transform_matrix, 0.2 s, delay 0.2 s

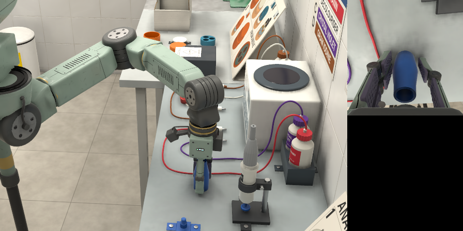R 681 32 26, 0 0 -100, 0 -100 0, 49. Base. Camera 769 -941 824, -13 84 -53, 99 16 0
matrix: 1.000 0.004 0.000 0.681 0.004 -1.000 0.002 0.032 0.000 -0.002 -1.000 0.026; gripper: 0.049
base: 0.000 0.000 0.000

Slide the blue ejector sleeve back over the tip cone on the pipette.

gripper: 0.022
